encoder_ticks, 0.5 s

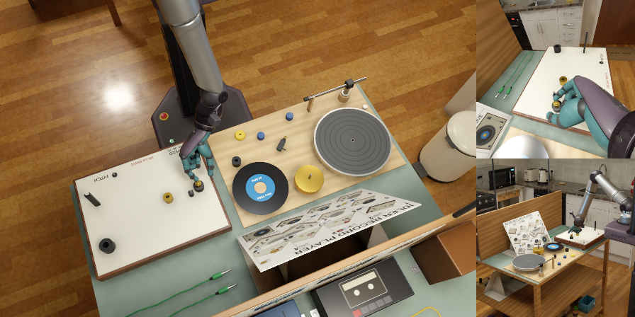R joints 15 65 13 101 51 -45 36, 617 -120 132, 66 10 -75, 2 -99 -12, 15, tips 15 26 125, 14 69 126, 7 44 74, -10 40 66, -21 39 60. Torso joints 908. Base. Camera 1059 -162 1161, -40 14 -91, 33 94 0
2219,2786,2198,3196,2626,1534,2453,15,15,26,125,14,69,126,7,44,74,-10,40,66,-21,39,60,908,0,0,2048

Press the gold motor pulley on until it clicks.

2198,2820,2169,3174,2621,1483,2445,14,15,26,125,15,67,126,7,44,74,-10,40,66,-21,39,59,908,0,0,2048
